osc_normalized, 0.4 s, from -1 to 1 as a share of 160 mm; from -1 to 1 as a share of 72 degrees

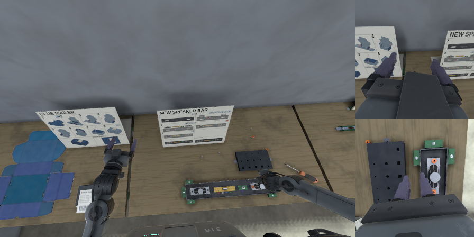R 144 -526 80, 5 -37 -93, -99 -14 0, 28. L 371 252 312, 89 -6 -46, -15 -98 -15, 94. Base. Head -4 68. Camera 217 -4 945, 38 -3 -93, -7 -100 0

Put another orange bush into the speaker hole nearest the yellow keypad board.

[0.561, -0.442, -0.006, 0.156, 0.040, 0.159, 0.40, 0.000, 0.000, 0.000, 0.000, 0.000, 0.000, -1.00, 0.000, 0.000, 0.000, 0.000, 0.000]
